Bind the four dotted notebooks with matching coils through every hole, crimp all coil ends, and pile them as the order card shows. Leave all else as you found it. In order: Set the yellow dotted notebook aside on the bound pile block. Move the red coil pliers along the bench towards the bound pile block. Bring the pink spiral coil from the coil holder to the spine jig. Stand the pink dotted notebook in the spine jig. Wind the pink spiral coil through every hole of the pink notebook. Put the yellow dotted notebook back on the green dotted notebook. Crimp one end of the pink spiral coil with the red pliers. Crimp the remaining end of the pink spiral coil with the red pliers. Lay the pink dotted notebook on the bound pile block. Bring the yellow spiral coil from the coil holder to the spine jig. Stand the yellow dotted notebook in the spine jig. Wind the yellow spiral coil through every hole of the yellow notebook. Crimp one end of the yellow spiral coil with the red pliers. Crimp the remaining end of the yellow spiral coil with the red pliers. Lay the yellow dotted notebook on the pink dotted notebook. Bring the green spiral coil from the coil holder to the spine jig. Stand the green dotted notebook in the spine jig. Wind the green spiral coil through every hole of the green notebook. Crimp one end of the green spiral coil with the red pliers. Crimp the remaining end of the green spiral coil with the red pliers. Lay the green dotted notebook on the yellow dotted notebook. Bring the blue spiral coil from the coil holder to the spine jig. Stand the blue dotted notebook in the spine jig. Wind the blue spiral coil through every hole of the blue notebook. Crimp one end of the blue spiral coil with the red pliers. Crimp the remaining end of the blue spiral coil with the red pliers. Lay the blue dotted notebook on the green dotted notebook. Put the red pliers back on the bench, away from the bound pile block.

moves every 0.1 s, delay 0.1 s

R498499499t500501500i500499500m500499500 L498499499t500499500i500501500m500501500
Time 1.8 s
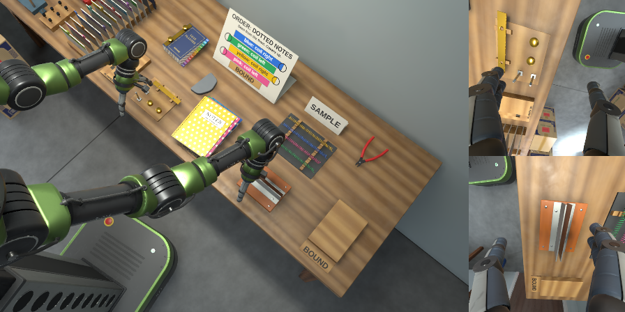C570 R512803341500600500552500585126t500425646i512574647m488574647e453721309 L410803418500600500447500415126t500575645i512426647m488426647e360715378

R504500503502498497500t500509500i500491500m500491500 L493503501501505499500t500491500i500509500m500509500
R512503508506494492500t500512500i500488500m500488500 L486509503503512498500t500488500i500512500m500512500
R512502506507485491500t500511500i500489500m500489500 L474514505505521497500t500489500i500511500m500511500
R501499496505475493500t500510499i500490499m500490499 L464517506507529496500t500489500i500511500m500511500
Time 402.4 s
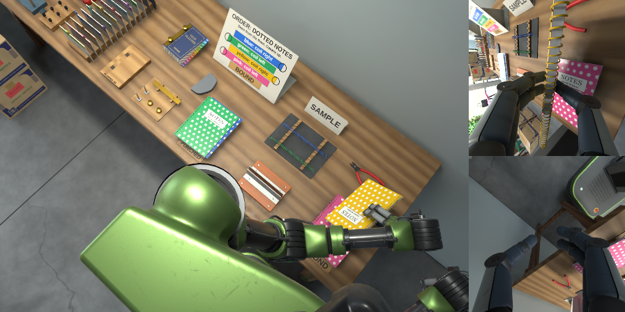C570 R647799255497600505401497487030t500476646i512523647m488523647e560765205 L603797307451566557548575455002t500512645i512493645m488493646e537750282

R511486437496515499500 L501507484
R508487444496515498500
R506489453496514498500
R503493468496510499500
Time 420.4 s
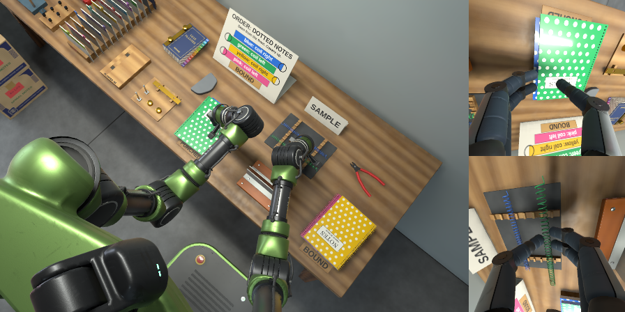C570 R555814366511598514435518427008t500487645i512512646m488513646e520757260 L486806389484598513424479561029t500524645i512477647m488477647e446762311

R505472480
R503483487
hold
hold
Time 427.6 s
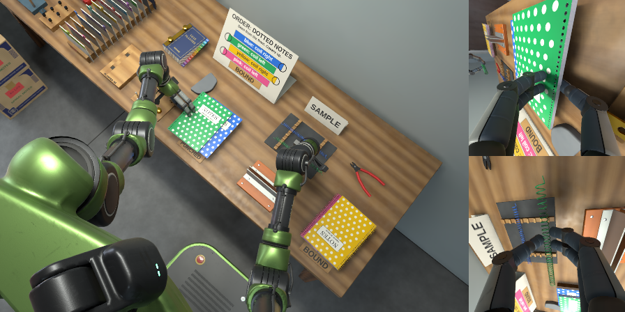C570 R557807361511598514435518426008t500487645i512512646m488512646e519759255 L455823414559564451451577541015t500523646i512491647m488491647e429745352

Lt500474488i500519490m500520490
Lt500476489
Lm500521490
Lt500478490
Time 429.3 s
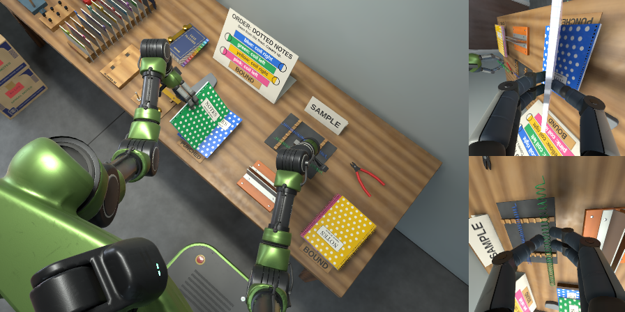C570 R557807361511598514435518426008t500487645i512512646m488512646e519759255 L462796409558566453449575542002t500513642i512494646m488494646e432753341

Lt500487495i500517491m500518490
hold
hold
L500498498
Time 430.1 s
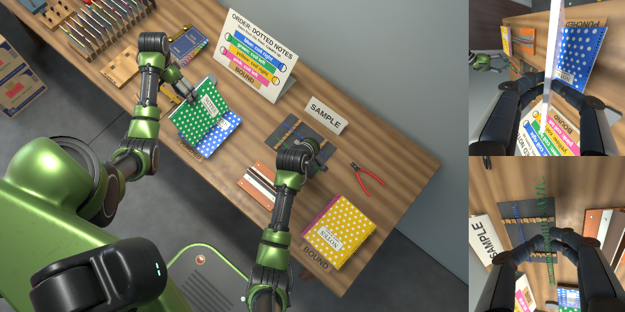C570 R557806360511598514435518426008t500487645i512512646m488512646e519759255 L462791409558566452449575542002t500513642i512494646m488494646e432752342

R500474499e501475502 L500473499t500488496i500518490m500519490e500474502
R500467499e501472502 L500467499e500471503
R500466498e501472502 L500466498e500471503
R500469498e501472502 L500469498e500471502
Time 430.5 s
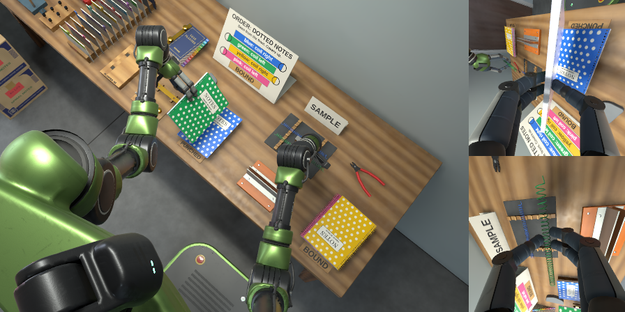C570 R557796361511598514435518426008t500487645i512512646m488512646e519750255 L462781409558566452449575542002t500514642i512495645m488495646e432744342

R500472498e501472502 L500471498e500471502
R500472499e501472502 L500471498e500471502
R500473499e501472502 L500472499e500472502
R500473499e501473502 L500473499e500472502
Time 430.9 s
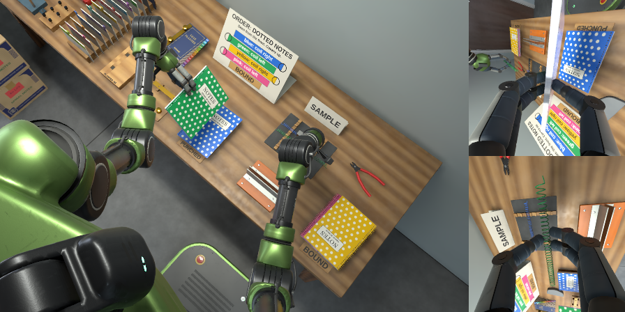C570 R557787361511598514435518426008t500487645i512512646m488512646e519741255 L462772409558566452449575542002t500514643i512495645m488495646e432734342

R500478498e501473501 L500478499e500473501
R500486498e501480501 L500485498e500480501
hold
hold
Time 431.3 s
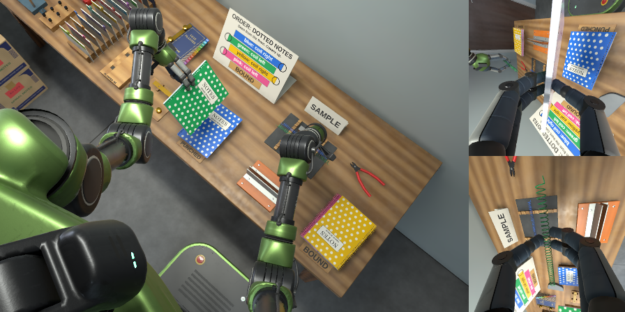C570 R557782361511598514435518426008t500487645i512512646m488512646e519734255 L462766409558566452449575542002t500514643i512495645m488495646e432727342

hold
hold
R497501484504500497500 L504501486507503502500
R493503468508500493500 L508504472514507504500
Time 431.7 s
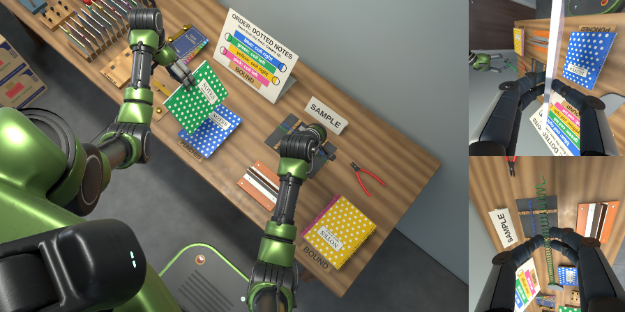C570 R557782360512598514435519427008t500487645i512512646m488512646e519735254 L462767408558567453449574543002t500514643i512495645m488495646e432728341

R489506448513499488500 L514508455522512506500
R487506436516499485500 L516508444528516508500
R486508429518499484500 L518508437531518508500
R486509429518499483500 L518508436531519508500
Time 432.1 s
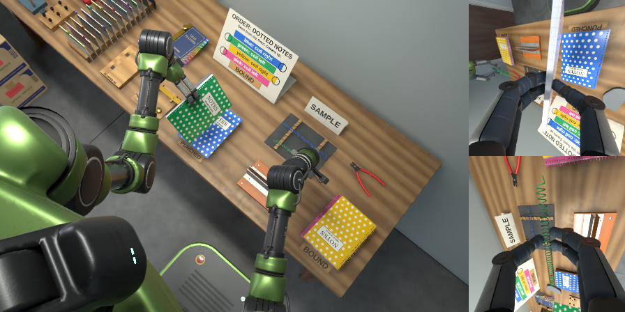C570 R553784342526592530439540431008t500487645i512512646m488512646e513741227 L467770393544583467453553570002t500514643i512495645m488495646e433738317

R485510430518499483500 L518508437531519508500
R485510431518499483500 L517509438530520508500
R484511431518499483500 L516509438530520507500
R484511431518498483500 L515508438530521506500
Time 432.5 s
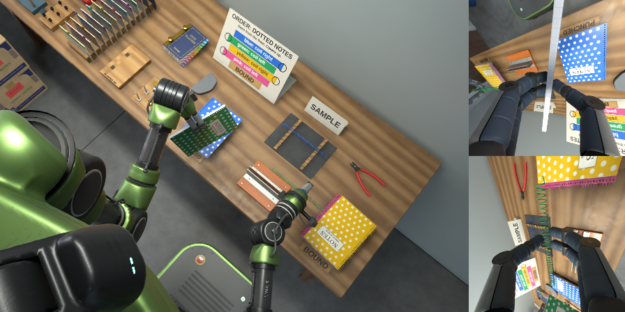C570 R549787319542577547449563442008t500487645i512512646m488512646e510738198 L473774372530595490468520593002t500515643i512495645m488496646e425740287

R484510431518498483500 L513508438530522505500
R484509433518498483500 L512508439529523505500
R486507442517498485500 L510509442529523504500
R489506454514498488500 L509510445528523503500
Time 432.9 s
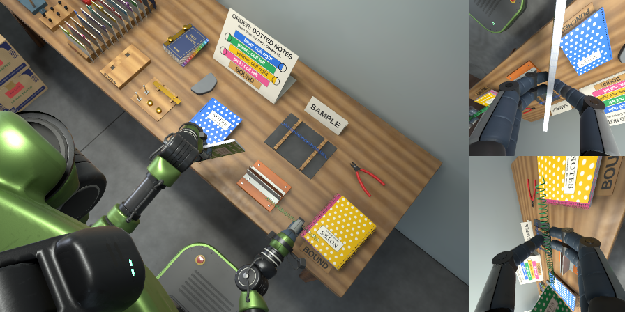C570 R545790297554557562464582455007t500487645i512512646m488512646e516731180 L477777352524596517492485599003t500515643i512496645m488496646e400733269

R494504472509498492500 L508510450526522502500
L507511455524521501500
R499501497501500499500t500507498m500492497 L505511460523520500500
L504511462523520499500
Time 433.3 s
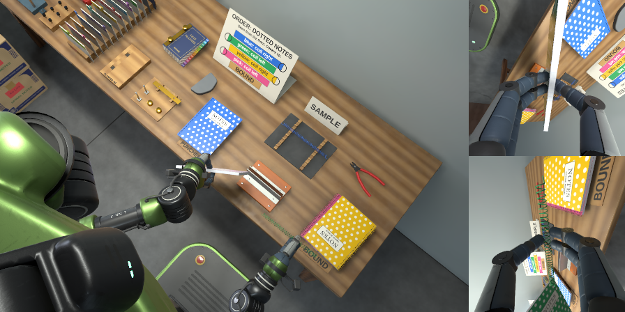C570 R543791290556548567471588462008t500487645i512512646m488512646e521729177 L479780337528588537516457589003t500516644i512496645m488496646e377725284

L503511464522520498500
L502512465522520498500
Ri500494498m500494498 L502513466522520497500
Rt500507497 L501513468522519497500
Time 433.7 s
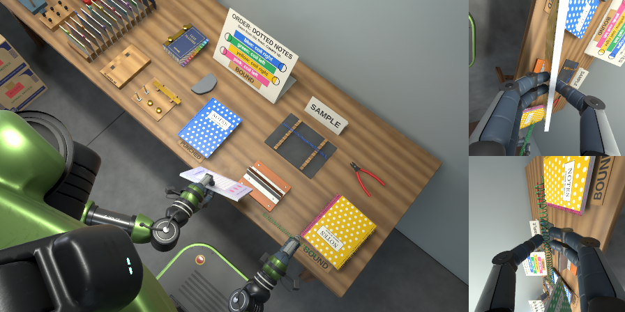C570 R543791290556548567470588462008t500486645i512511646m488512646e521729177 L480784326539576551534436569003t500516644i512496645m488496646e377723314

Ri500495498m500495498 L501513471520518497500
L500510477516514497500
Rt500506498 L500506485510509498500
hold
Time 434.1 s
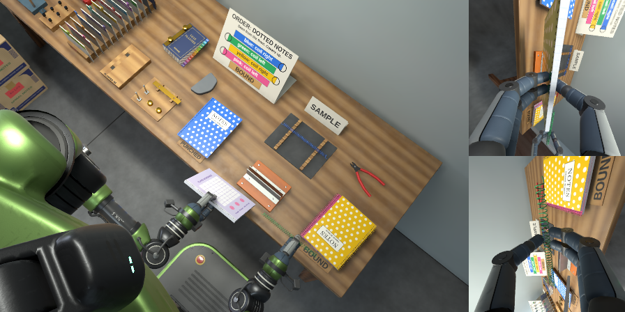C570 R543791290556549567470587462008t500486645i512511646m488512646e521729177 L481788318552563557541423548003t500516644i512496644m488496646e392725332

hold
hold
hold
hold
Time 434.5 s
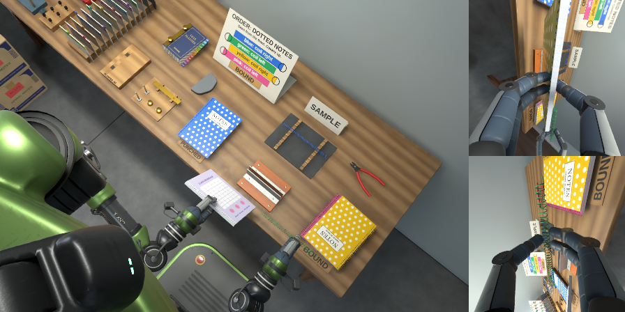C570 R543791290556548567470587462008t500486645i512511646m488512646e521729177 L480788317552563558542422547003t500516644i512496644m488496646e393725332

hold
L500500500
R500501500 L499500501
hold
L499500501
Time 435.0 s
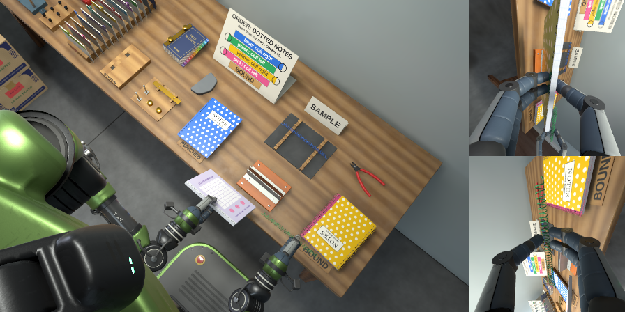C570 R543791290556548567470587462008t500486645i512511646m488512646e521729178 L480788318552563558542422547003t500516644i512496644m488496646e393725332

L500500500
hold
hold
hold
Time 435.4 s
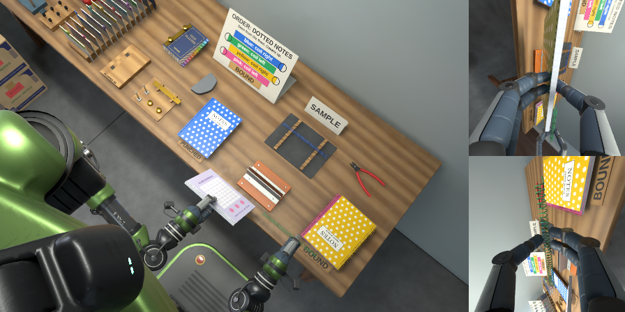C570 R543791290556548567470587462008t500486645i512511646m488512646e521729178 L480788318552563558542422547003t500516644i512496644m488496646e392725332

Rt500507497 B506497500
B518489500
B532481500
B542474500
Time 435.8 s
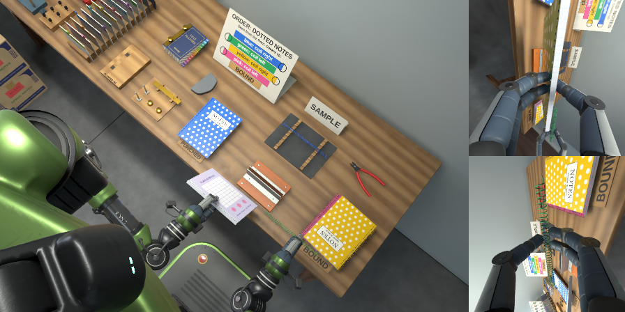C570 R548790292557548567471588462008t500486645i512511646m488512646e528729180 L485788319553562558541422546003t500516644i512496644m488496646e399725334

Rt500508497i500494498m500494498 B546472501
B544473501
B536479500
B522487500
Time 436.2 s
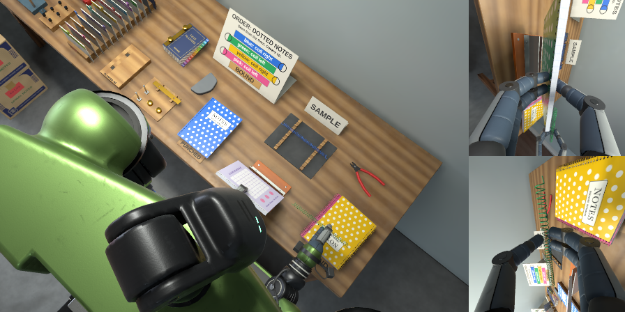C570 R572792299556549567470587461008t500486645i512511646m488512646e548729186 L509789327552563557543423547003t500516644i512496644m488497646e419725341

hold
hold
hold
hold
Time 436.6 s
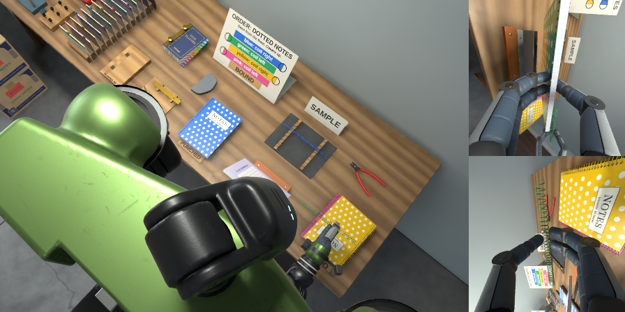C570 R571791299556548567471588462008t500486645i512511646m488512646e551729187 L508788327552563558542422547003t500516644i512496644m488497646e422725342

hold
hold
hold
hold
